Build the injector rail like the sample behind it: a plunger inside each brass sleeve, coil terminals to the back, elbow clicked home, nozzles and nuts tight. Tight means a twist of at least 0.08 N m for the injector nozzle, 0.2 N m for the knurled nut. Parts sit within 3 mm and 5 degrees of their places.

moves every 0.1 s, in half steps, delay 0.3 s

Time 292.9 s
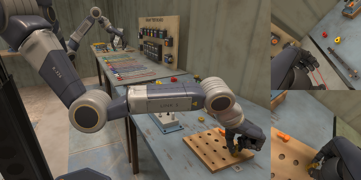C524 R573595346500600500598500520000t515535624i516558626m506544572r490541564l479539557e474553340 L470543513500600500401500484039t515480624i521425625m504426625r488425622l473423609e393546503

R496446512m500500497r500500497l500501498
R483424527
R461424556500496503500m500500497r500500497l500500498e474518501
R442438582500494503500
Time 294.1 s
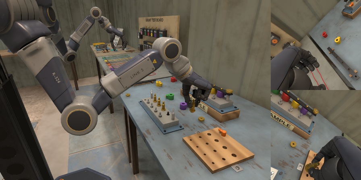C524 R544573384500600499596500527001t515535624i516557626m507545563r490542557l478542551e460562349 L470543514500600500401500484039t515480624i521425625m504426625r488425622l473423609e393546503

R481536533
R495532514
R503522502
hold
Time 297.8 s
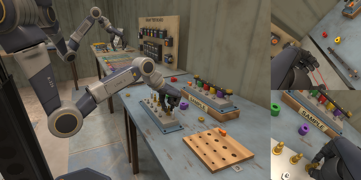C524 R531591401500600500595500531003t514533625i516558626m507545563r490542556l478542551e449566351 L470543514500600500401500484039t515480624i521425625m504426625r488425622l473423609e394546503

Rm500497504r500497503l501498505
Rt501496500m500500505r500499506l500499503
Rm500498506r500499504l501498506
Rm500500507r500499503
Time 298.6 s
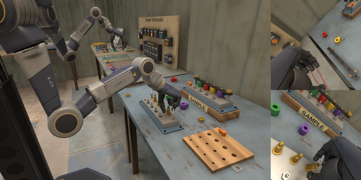C524 R531591401500600500595500531014t515526625i515568626m507543572r490539563l479539558e449566351 L470543514500600500401500484039t515480624i521425625m504426625r488425622l473423609e394546503

R507466498500502500500
R515446493500504500500r500501501
R533446479500506500500r500501501
R559462461500512500500e536488489
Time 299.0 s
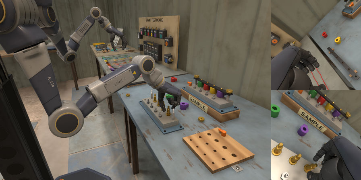C524 R531587400500600500595500530014t515526625i515567625m507543574r490540565l479539559e450565351 L470543514500600500401500484039t515480624i521425625m504426625r488425622l473423609e394546503

R584484443500518503500e542484486
R603498427500522503500
R613510422500524500500
R614522420498524499500
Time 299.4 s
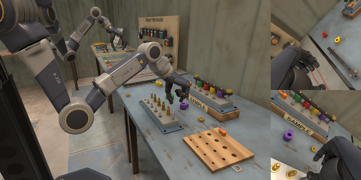C524 R543578393500600500598500521014t515526625i515567625m507543574r490540566l479539559e461562350 L470543514500600500401500484039t515480624i521425625m504426625r488425622l473423609e394546503

R606540427498524499500
R594560437501520498500
R570564452501514498500
R543550472500510497500
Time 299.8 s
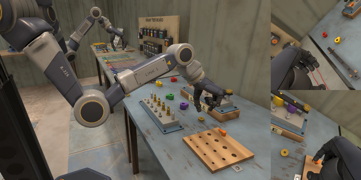C524 R566582376499600500600501503014t515526625i515567625m507543574r490540566l479539559e474555349 L470543513500600500401500484039t515480624i521425625m504426625r488425622l473423609e393546503

R521530488
R510516497
hold
hold
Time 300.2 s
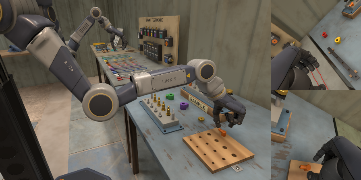C524 R575591369500600500600500496014t515526625i515567625m507544574r490540566l479539559e478552349 L470543513500600500401500484039t515480624i521425625m504426625r488425622l473423609e393546503

hold
hold
R506514499
R506524499
R506530499
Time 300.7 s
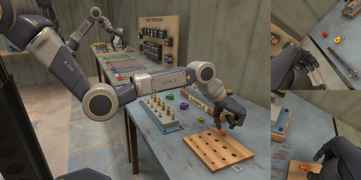C524 R576592369500600500600500496014t515526625i515567625m507543574r490540566l479539559e478552349 L470543513500600500401500484039t515480624i521425625m504426625r488425622l473423609e393546503

R506528499
R506524499
R506518499
R504514501
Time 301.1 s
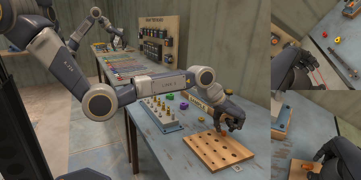C524 R576596369500600500600500496014t515526625i515567625m507543574r490540566l479539559e478552349 L470543513500600500401500484039t515480624i521425625m504426625r488425622l473423609e393546503

hold
hold
hold
Rt500506500i500496500
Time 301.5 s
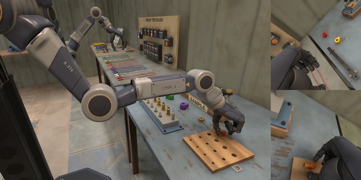C524 R576598369500600500600500496014t515526625i515567625m507543574r490540566l479539559e477552349 L470543513500600500401500484039t515480624i521425625m504426625r488425622l473423609e393546503

hold
Ri500496500
Rt500505500i501496500
Rt500505500i501496500
Rt500505500i501496500
Rt500500499i500498500
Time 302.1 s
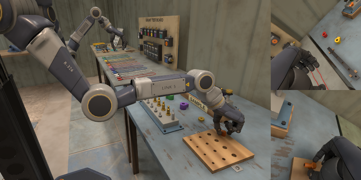C524 R576598369500600500600500496007t515532625i515563625m507544574r490540566l479539559e477553349 L470543513500600500401500484039t515480624i521425625m504426625r488425622l473423609e393546503

Rt500507497i500494498r500500499
Rt501513495i501488496m500500497r500500497l500500498
Rt502518494i503484494l501500497
R506498499m500500497r500500497
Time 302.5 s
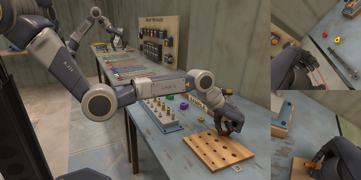C524 R576598369500600500600500496004t515534625i516561626m507544574r490540566l479539559e477552349 L470543513500600500401500484039t515480624i521425625m504426625r488425622l473423609e393546503

R506484499t501516495m500500497r500500497l501501498
R501462506m500500497r500500497l501500498
R489436514m500500497r500500497l500500498
R469426535
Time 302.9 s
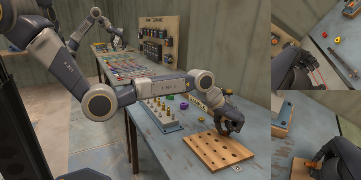C524 R576597369500600500600500496001t516536624i517560625m507544571r490540563l479539556e477552349 L470543513500600500401500484039t515480624i521425625m504426625r488425622l473423609e393546503

R446432560m500500497r500501497l500500498e472520501
R427452578
R415474591t502515495m500500497l500501498
R409494597m500500497r499501498
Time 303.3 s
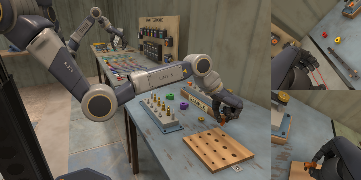C524 R570582374501600500600499496001t515536624i517560625m507544568r490540560l479540554e476554350 L470543513500600500401500484039t515480624i521425625m504426625r488425622l473423609e393546503

R407502598
R407506598500500503500
R407506598m500501499r500501499l500501499
R409506597
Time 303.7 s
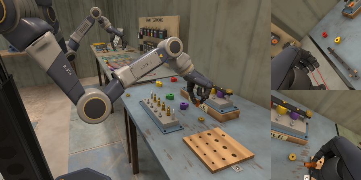C524 R551576394501600500600499496001t515536624i517560625m507544564r490541557l479541552e468559355 L470543514500600500401500484039t515480624i521425625m504426625r488425622l473423609e393546503

R409504597
R410506595
R414508593
R425522581
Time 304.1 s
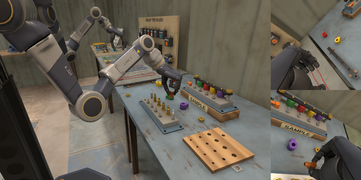C524 R530576415500600500600500495001t515536624i517560625m507545563r490542556l478542551e463560361 L470543514500600500401500484039t515480624i521425625m504426625r488425622l473423609e393546503

R445540561e488502516
R467546538
R487540518
R496528505
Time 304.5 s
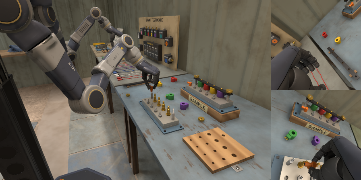C524 R512579434500600500600500496002t515536624i517560625m507545563r490542556l478542551e462559368 L470543514500600500401500484039t515480624i521425625m504426625r488425622l473423609e394546503

hold
hold
hold
R504504501
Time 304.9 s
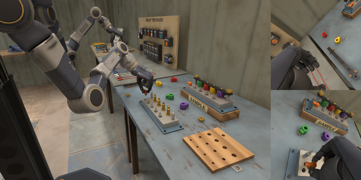C524 R508586437500600500600500496002t515536624i517560625m507545563r490542556l478542551e461560368 L470543513500600500401500484039t515480624i521425625m504426625r488425622l473423609e394546503

R504506501
R503516500
R500526500500496500500t503515495r500501500
R500526500
R503520500
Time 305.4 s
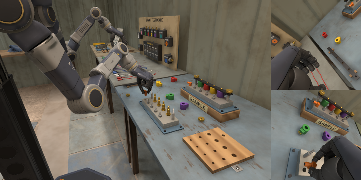C524 R508586437500600500600500496002t515536624i517560625m507545563r490542556l478542551e461560367 L470543514500600500401500484039t515480624i521425625m504426625r488425622l473423609e394546503

R503516500
R503514500
R504514501
R504514501
